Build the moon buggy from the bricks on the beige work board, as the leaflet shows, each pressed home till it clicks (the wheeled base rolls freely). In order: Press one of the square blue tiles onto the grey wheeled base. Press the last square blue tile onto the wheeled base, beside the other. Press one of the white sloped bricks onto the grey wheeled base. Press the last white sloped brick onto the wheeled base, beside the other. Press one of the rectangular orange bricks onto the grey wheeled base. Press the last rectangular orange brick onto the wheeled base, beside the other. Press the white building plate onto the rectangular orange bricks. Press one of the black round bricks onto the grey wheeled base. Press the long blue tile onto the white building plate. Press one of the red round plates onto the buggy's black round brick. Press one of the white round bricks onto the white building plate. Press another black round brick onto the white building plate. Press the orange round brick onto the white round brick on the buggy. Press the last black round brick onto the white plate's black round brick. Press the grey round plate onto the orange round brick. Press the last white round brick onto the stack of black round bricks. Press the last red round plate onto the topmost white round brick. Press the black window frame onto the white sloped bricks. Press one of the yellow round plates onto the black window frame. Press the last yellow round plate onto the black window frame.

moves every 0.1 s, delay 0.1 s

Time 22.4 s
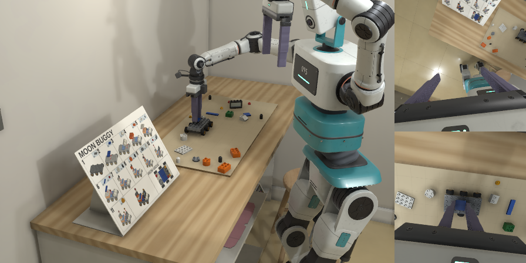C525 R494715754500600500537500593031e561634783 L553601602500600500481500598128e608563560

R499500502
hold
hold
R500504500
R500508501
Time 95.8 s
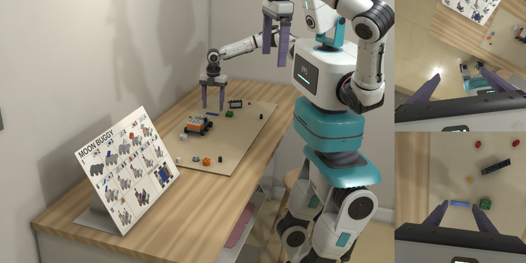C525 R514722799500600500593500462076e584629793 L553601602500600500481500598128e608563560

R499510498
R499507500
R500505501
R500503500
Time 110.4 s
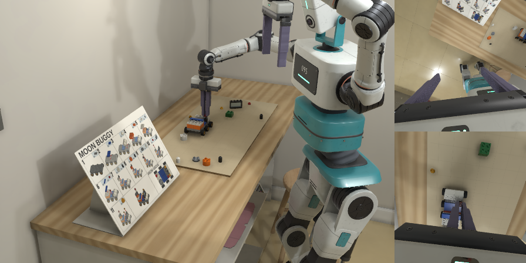C525 R505711756500600500592500462008e572633789 L553601602500600500481500598128e608563560

R500503500
R499504500
R499504500
R500503500
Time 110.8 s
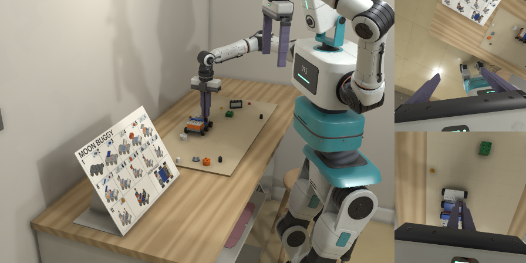C525 R505712756500600500592500462008e571634788 L553601602500600500481500598128e608563560

R500505500
R500508500
hold
R501509501
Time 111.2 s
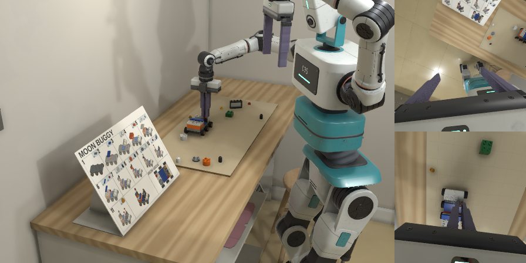C525 R504713755499600500592501462008e571634788 L553601601500600500481500598128e608563560

hold
hold
hold
R501506502
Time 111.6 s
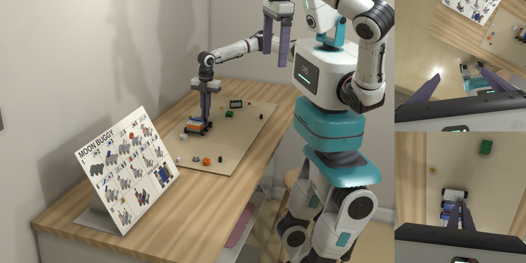C525 R504713755499600500592501462008e571634788 L553601601500600500481500598128e608563560

R501503502
R501502501
hold
R501501500
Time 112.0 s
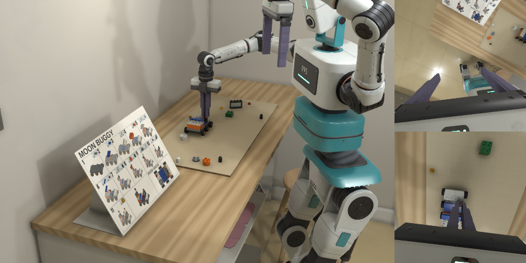C525 R504713756500600500592500462008e571634788 L553601602500600500481500598128e608563560

R501499500
R500497500
R499494500
R500495500
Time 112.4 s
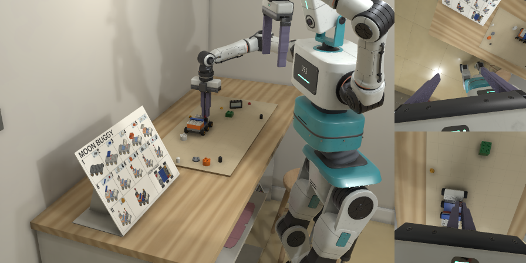C525 R505712756500600500592500462008e572634788 L553601602500600500481500598128e608563560

hold
R500500500
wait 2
R500501500
R500502501
R500503501
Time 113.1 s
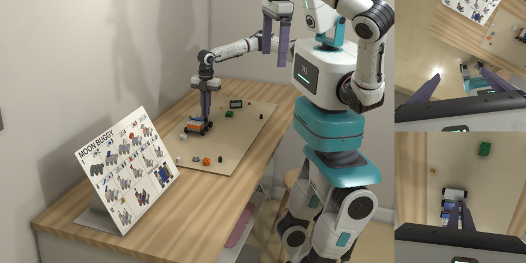C525 R505711756500600500592500462008e572633788 L553601602500600500481500598128e608563560

R500504500
R500504500
R500504500
R500505500
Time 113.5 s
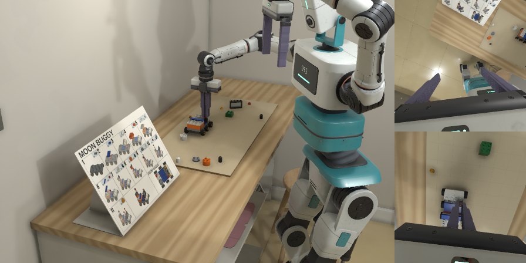C525 R505713756500600500592500462008e572634788 L553601602500600500481500598128e608563560

R500508500
hold
hold
hold
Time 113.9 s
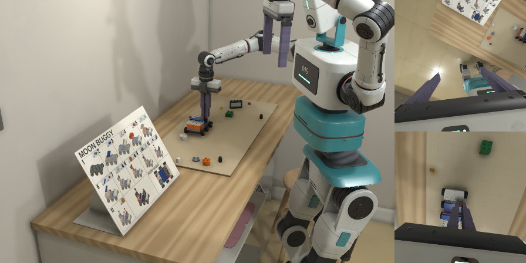C525 R504713756499600500592501462008e572634788 L553601601500600500481500598128e608563560

R501506501
R501503501
R501502501
hold
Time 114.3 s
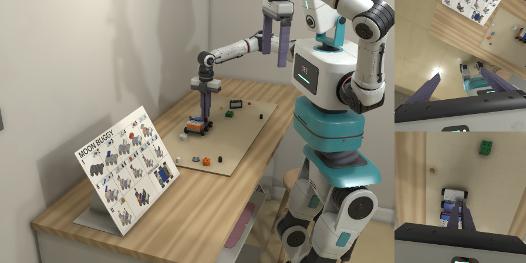C525 R505713756500600500592500462008e572634788 L553601602500600500480500598128e608563560

R501501501
R500499500
R500497500
R500494500
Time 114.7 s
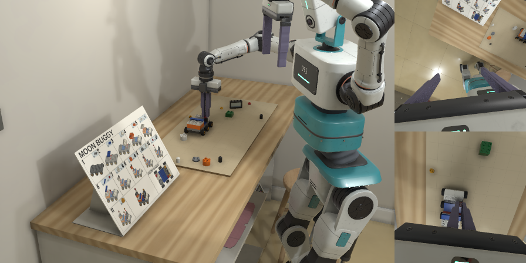C525 R505712756500600500592500462008e572634788 L553601602500600500481500598128e608563560

hold
R500498500
hold
hold
R500501500
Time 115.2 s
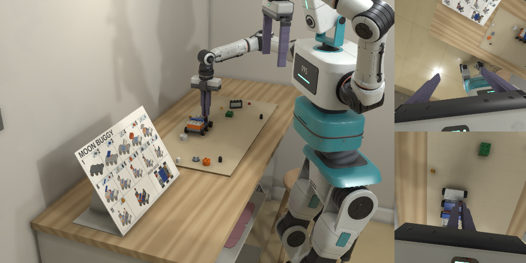C525 R505711756500600500592500462008e572633789 L553601602500600500481500598128e608563560

R500502500
R500503500
R500504500
R500504500
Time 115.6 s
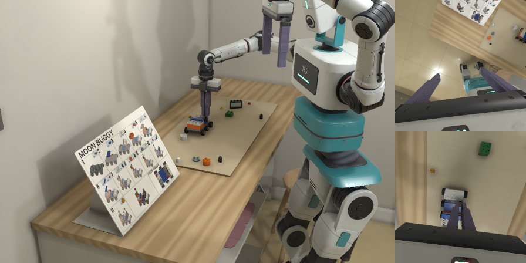C525 R505712756500600500592500462008e572634788 L553601602500600500481500598128e608563560

R500504500
R500506500
R500507500
R500506500
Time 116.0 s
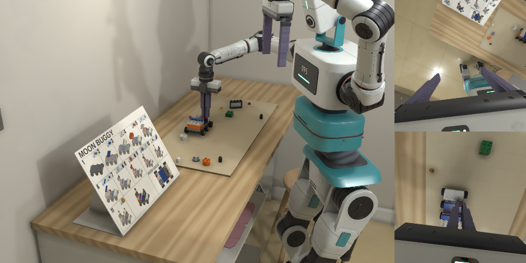C525 R505714756500600500592500462008e571634788 L553601602500600500481500598128e608563560

hold
hold
R501502501
R501500501500500499509
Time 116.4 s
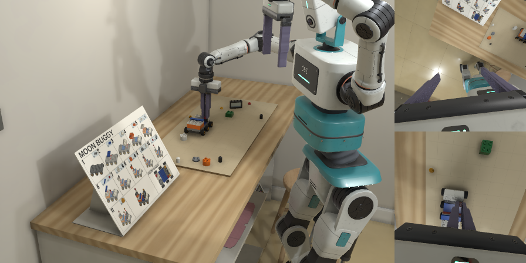C525 R505714756500600500592500462008e571634788 L553601601500600500481500598128e608563560

hold
hold
hold
hold
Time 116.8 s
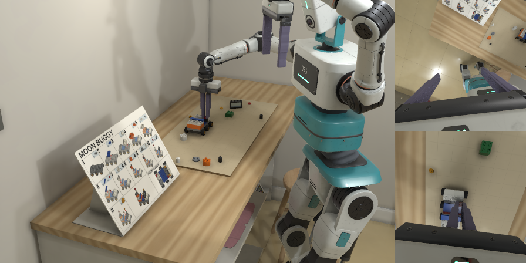C525 R505714756500600500592500462017e571634788 L553601602500600500481500598128e608563560

hold
R499498499500499500500
R498490493500495500500
R496483486500489500527
R491487473500478500500
